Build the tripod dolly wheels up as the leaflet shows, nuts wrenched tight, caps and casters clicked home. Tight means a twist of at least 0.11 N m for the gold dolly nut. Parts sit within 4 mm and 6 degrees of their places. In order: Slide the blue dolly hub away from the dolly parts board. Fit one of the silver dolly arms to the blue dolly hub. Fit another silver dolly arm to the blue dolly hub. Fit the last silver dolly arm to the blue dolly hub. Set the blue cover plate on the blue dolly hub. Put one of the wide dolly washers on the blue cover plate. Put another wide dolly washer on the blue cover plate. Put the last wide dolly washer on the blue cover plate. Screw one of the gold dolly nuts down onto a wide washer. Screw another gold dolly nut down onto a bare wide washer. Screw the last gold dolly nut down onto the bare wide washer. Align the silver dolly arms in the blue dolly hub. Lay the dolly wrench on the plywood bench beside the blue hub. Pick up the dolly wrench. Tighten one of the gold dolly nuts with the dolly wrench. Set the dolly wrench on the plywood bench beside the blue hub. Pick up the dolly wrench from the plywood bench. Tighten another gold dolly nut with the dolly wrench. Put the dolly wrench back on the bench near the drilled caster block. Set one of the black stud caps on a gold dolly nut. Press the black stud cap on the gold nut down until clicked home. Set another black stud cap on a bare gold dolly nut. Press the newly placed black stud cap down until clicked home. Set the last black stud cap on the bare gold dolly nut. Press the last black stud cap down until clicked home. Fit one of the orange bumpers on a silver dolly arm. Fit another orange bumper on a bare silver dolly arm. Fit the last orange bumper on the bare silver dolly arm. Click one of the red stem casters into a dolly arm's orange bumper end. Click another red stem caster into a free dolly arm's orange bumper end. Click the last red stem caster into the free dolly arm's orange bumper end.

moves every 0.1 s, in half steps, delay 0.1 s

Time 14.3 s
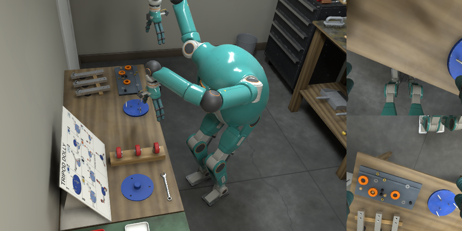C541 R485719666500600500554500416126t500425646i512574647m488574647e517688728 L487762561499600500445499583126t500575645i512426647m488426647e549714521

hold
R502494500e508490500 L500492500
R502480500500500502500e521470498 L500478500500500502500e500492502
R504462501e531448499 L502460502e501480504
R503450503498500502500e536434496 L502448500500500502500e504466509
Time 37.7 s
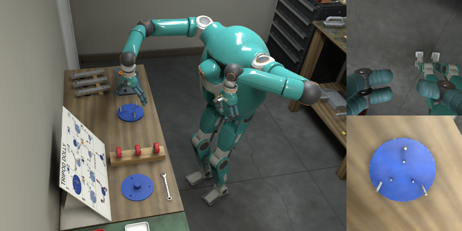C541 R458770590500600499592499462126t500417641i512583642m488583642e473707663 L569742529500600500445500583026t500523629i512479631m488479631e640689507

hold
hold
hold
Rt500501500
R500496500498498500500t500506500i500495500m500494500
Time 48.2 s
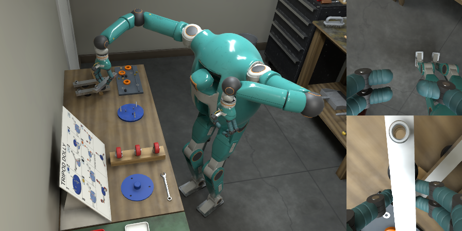C541 R422770623499600500410500543022t500480645i512519646m488519646e462704687 L564742506500600500439500579026t500523629i512479631m488479631e636689489

R562498417500462500500
R562498417498462499500
R564498418498462499500e485506443
R562500419500462500500e487504437
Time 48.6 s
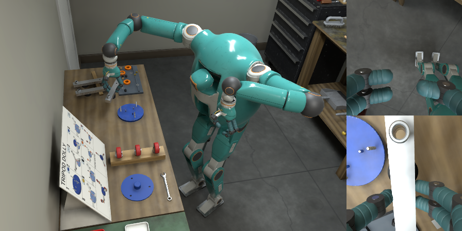C541 R435770605500600500401500515022t500480645i512519646m488519646e458707677 L564742506500600500439500579026t500523629i512479631m488479631e636689489

R562500417500462500500
R565498416500462500500
R564498418500462500500
R562498419500462500500
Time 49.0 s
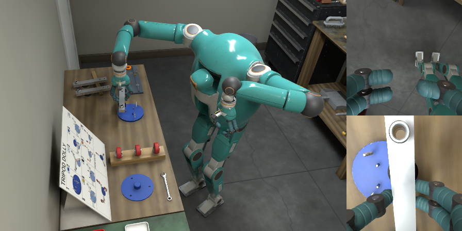C541 R449770587500600500401500487022t500480645i512519646m488519646e456709662 L564742506500600500439500579026t500523629i512479631m488479631e636689489

R562500417498462499500
R559510420498464499500
R551522432500468500500
R533530456500480500500
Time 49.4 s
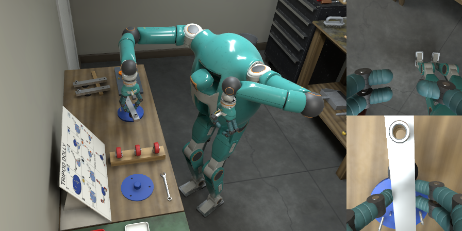C541 R462770570500600500408500460022t500480645i512519646m488519646e456711645 L564742506500600500439500579026t500523629i512479631m488479631e636689489

R514532481500492500500
R504520495
hold
R500498500
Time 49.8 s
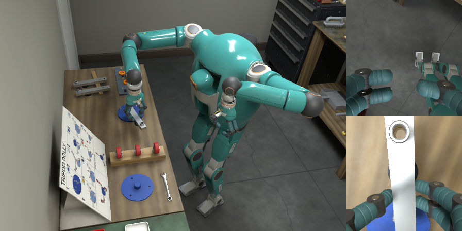C541 R467777564500600500413500451022t500480645i512519646m488519646e458715638 L564742506500600500439500579026t500523629i512479631m488479631e636689489

hold
hold
hold
R509502505500498500500
R518504510
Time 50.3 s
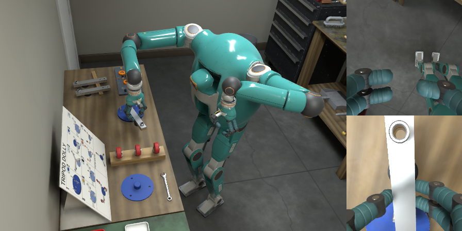C541 R467777564500600500413500451022t500480645i512519646m488519646e458715638 L564742506500600500439500579026t500523629i512479631m488479631e636689489

R522506511
R520504510
R513502506
hold
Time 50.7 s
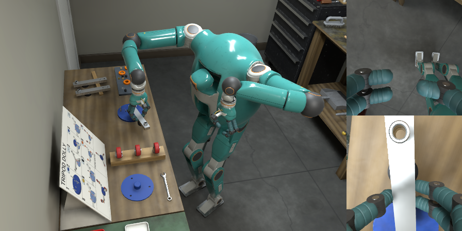C541 R471778566500600500413500450022t500480645i512519646m488519646e457716640 L564742506500600500439500579026t500523629i512479631m488479631e636689489

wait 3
R500500500
R500506500
R500510500
R501510498
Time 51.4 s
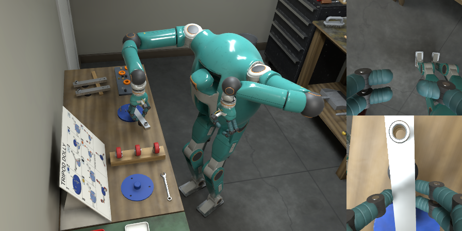C541 R471779566500600500413500450022t500480645i512519646m488519646e457716640 L564742506500600500439500579026t500523629i512479631m488479631e636689489

R501510498
R500510500
R499510502
R500508500
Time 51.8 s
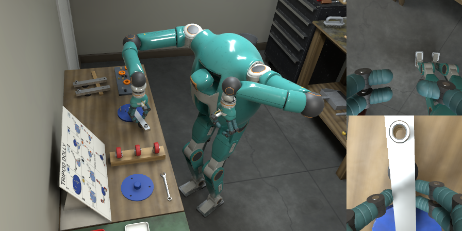C541 R471781566500600500413500450022t500480645i512519646m488519646e457717639 L564742506500600500439500579026t500523629i512479631m488479631e636689489

R500510500
R500510500
R500510500
R500510500
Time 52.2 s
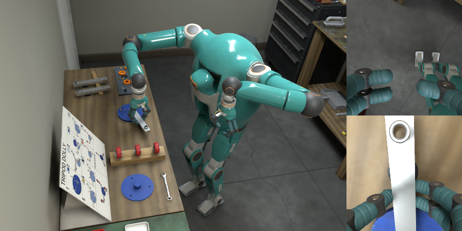C541 R471784566500600500413500450022t500480645i512519646m488519646e457719639 L564742506500600500439500579026t500523629i512479631m488479631e636689489

R500510500
R500510500
R500510500
R500510500
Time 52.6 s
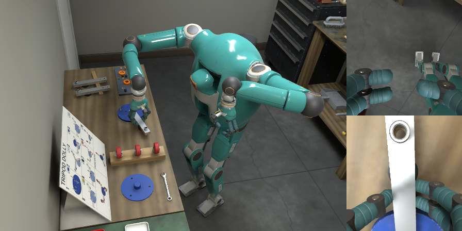C541 R471786566500600500413500450022t500480645i512519646m488519646e458720639 L564742506500600500439500579026t500523629i512479631m488479631e636689489

R499510502
R499510502
R500510500
R500510500
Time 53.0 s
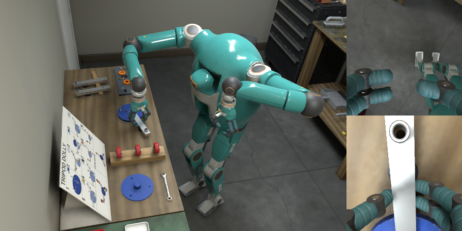C541 R472788566500600500413500450022t500480645i512519646m488519646e458721639 L564742506500600500439500579026t500523629i512479631m488479631e636689489

R500498500
hold
hold
hold
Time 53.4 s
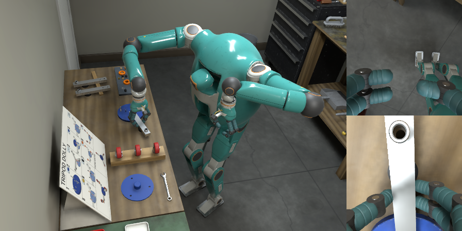C541 R472788566500600500413500450022t500479645i512519646m488519646e458721639 L564742506500600500439500579026t500523629i512479631m488479631e636689489

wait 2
R500502500t500515495i500488496m500487496
Rt500506498i500495498m500495498
Rt500499500i500501500m500501500
Rt500498500i500502500m500502500 L500500500
Rt500497500i500503500m500503500
Rt500496500i500504500m500504500
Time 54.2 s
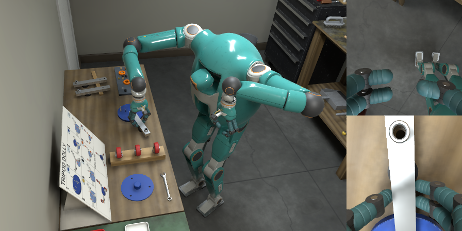C541 R472788566500600500413500450026t500478645i512521646m488521646e458721639 L564742506500600500439500579026t500523629i512479631m488479631e636689489

Rt500491500i500509500m500509500
Rt500493500
Rt500495500i500506500m500506500
hold
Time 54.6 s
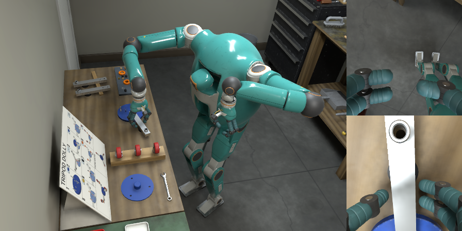C541 R472789566500600500413500450040t500470645i512528646m488528646e458721639 L564741506500600500439500579026t500523629i512479631m488479631e636689489

hold
Rm500501500
R499498502
R499486502
R500470500
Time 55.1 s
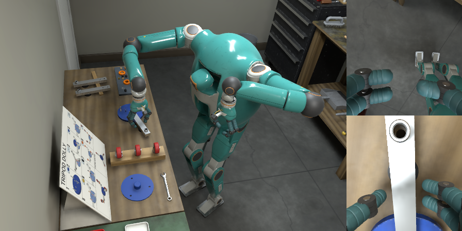C541 R471788566500600500413500450045t500469645i512530646m488531646e458721639 L564741506500600500439500579026t500523629i512479631m488479631e636689489

R500446500
R499428504
R479430525500514500500
R454446551501530498500
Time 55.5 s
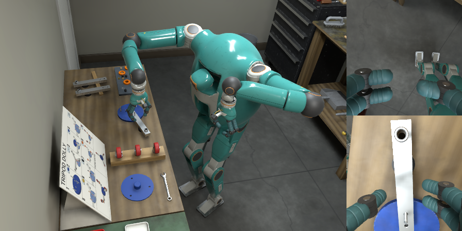C541 R471776567500600499413500451045t500469645i512530646m488531646e457716640 L564741506500600500439500579026t500523629i512479631m488479631e636689489

R436468570501540498500
R428488580500544500500
R426498581500546500500
R426500579500548500500
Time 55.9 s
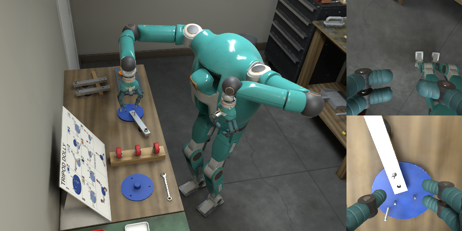C541 R457770582500600499402500480045t500469645i512530646m488531646e455711655 L564741506500600500439500579026t500523629i512479631m488479631e636689489

R426500579500548500500
R429500578500546500500
R426500579500546500500
R426502581502546501500
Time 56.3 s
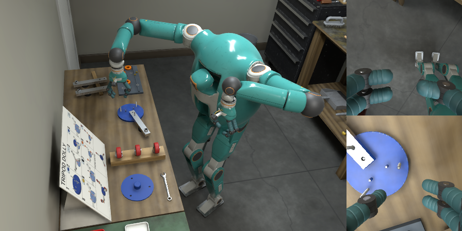C541 R441770599500600499401500515045t500469645i512530646m488531646e457709671 L564741506500600500439500579026t500523629i512479631m488479631e636689489

R426500581502548501500
R426500579500548500500e514484542
R426500579500546500500
R428500580500546500500
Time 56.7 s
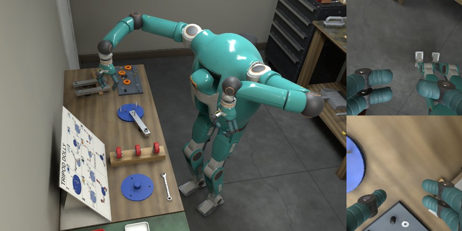C541 R425770617500600499413500549045t500469645i512531646m488531646e460706682 L564742506500600500439500579026t500523629i512479631m488479631e636689489

R426500579500546500500
R427498578500546500500
R426500579500546500500
R426500579500546500500
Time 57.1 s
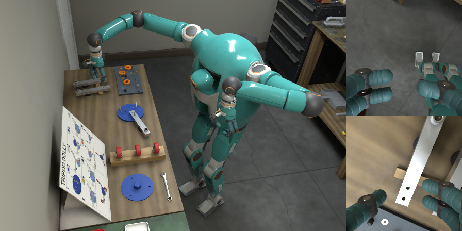C541 R409770634500600499435501576045t500469645i512531646m488531646e462706687 L564741506500600500439500579026t500523629i512479631m488479631e636689489

R430506574502544501500
R436514570501542503500
R456526547501528503500
R475530526500514500500
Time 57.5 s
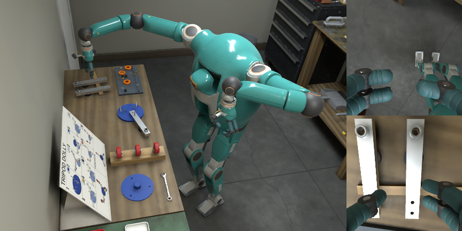C541 R395772650500600499462500592045t500469645i512531646m488531646e461708686 L564741506500600500439500579026t500523629i512479631m488479631e636689489

R491524508500506500500
hold
hold
hold
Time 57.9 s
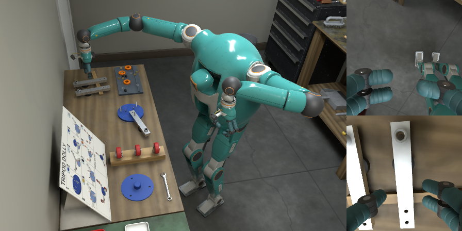C541 R393776652500600499466501594045t500469645i512531646m488531646e461710685 L564741506500600500439500579026t500523629i512479631m488479631e636689489

R500516500500498500500t500501500i500498500m500498500
R498532499t500504500i500497500m500497500
R499542497502498501500t500501500i500499500m500498500
R499544497502498501500t500507499i500495499m500495499
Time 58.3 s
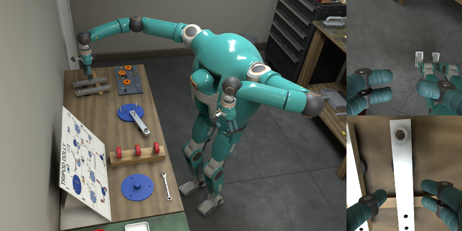C541 R393780652500600500465500593041t500470645i512529646m488529646e460712684 L564741506500600500439500579026t500523629i512479631m488479631e636689489

R498540499t500499500i500501500m500500501
R500532500i500501500m500501500
R500518500
Rm500501500
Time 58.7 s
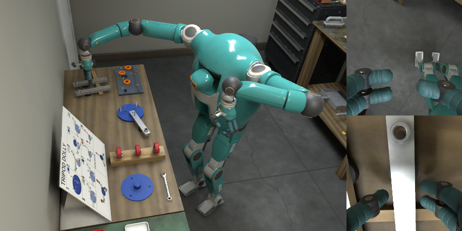C541 R393788651500600500464500593040t500471645i512528646m488528647e460715683 L564741506500600500439500579026t500523629i512479631m488479631e636689489

hold
R500500500
Rt500503500i500496500m500496500
Rt500511500i500489500m500488500
Ri500489500
Rt500502500i500498500m500498500
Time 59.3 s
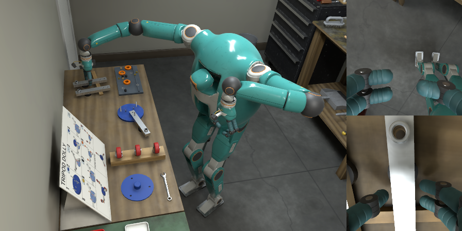C541 R393788652500600500464500593034t500473645i512525646m488525647e460716683 L564741506500600500439500579026t500523629i512479631m488479631e636689489

Rt500507498i500495499m500495498
Rt500514494i500490496m500490496
Rt500518493i500487495m500486495
hold
Rt500517494i500486496m500486496
hold
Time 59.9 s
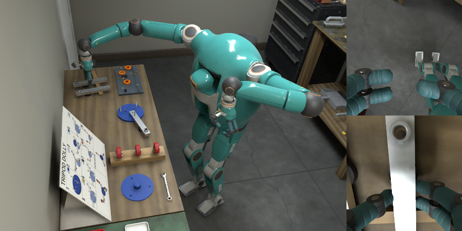C541 R393789652500600500464500593022t500480645i512519646m488519646e460716683 L564741506500600500439500579026t500523629i512479631m488479631e636689489

hold
R500482500t500517493m500486495
R500462500
R503432499500502500500
R512416495500510500500
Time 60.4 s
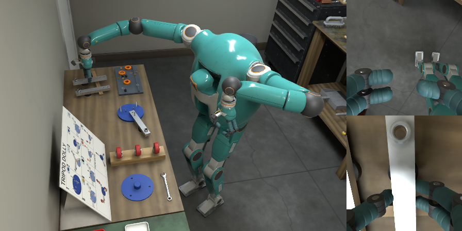C541 R393783652500600500464500593022t500480645i512519646m488519646e460714683 L564741506500600500439500579026t500523629i512479631m488479631e636689489

R539426483500536500500
R566452471499562497500
R581476463499576497500
R584492462501582498500e521472534
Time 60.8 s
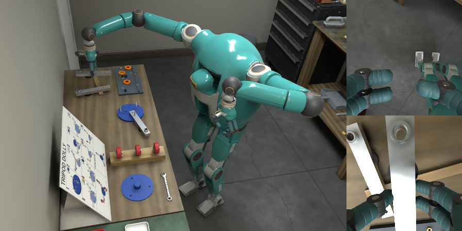C541 R401771648500600500488500599022t500480645i512519646m488519646e463706690 L564741506500600500439500579026t500523629i512479631m488479631e636689489

R586500460501584498500e520474529
R586500460499584497500
R586502462499584496500
R586498460499584497500
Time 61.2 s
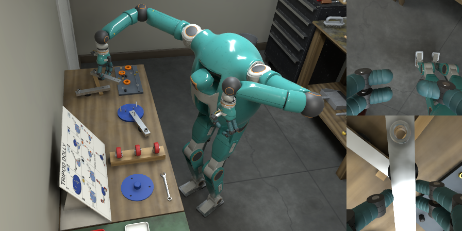C541 R421770639500600500553500585022t500480645i512519646m488519646e467701697 L564742506500600500439500579026t500523629i512479631m488479631e636689489

R586498460501584498500
R586500462501584498500
R584498462501586498500
R584498462499584497500
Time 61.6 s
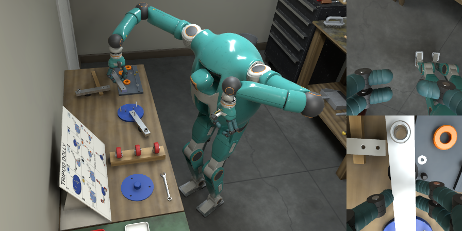C541 R439770630499600500592501539022t500480645i512519646m488519646e469699698 L564741506500600500439500579026t500523629i512479631m488479631e636689489

R586500460499584497500
R584500462501584498500e489498482
R581508463501582498500
R574518467501574498500
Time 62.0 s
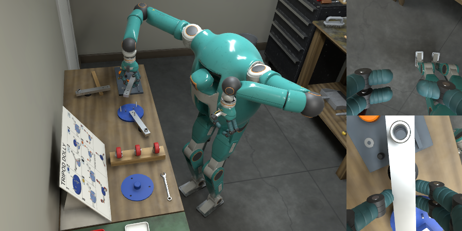C541 R458770622499600500598501478022t500480645i512519646m488519646e467699696 L564741506500600500439500579026t500523629i512479631m488479631e636689489

R549528478501548498500
R522532490501524498500
R505522497
hold
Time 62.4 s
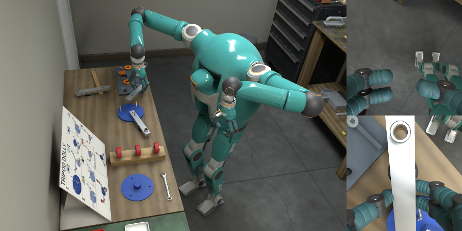C541 R467776618500600501587500450022t500480645i512519646m488519646e464702691 L564741506500600500439500579026t500523629i512479631m488479631e636689489

hold
hold
R512502495
R523504488
R528506486500502500500
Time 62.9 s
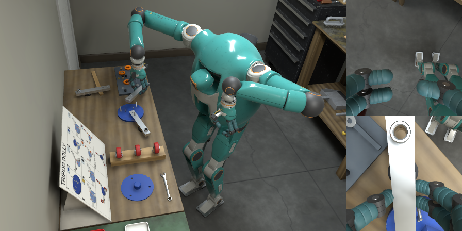C541 R467777617500600500587500450022t500480645i512519646m488519646e464703691 L564741506500600500439500579026t500523629i512479631m488479631e636689489

R523504486
R516502490501500498500
hold
hold
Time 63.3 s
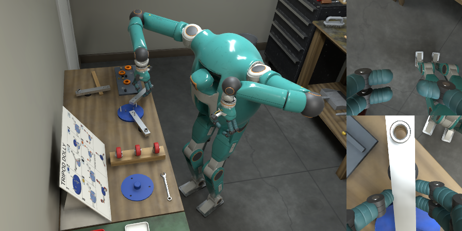C541 R472778615501600501586500449022t500480645i512519646m488519646e462705688 L564741506500600500439500579026t500523629i512479631m488479631e636689489

hold
R500502500
R500506500
R500510500
R500510500
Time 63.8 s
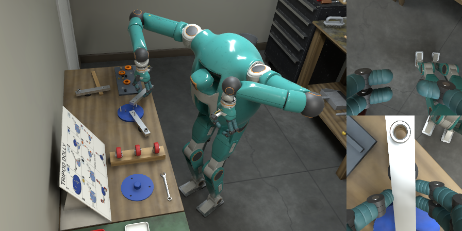C541 R472779615501600501586499449022t500480645i512519646m488519646e462706687 L564741506500600500439500579026t500523629i512479631m488479631e636689489

R500510500
R500510500
R500510500
R500510500
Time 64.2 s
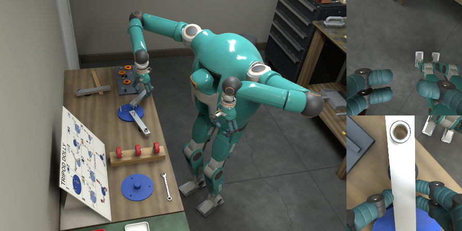C541 R472781615501600501586499449022t500480645i512519646m488519646e462707687 L564741506500600500439500579026t500523629i512479631m488479631e636689489

R500510500
R499510502
R500510500
R500508500
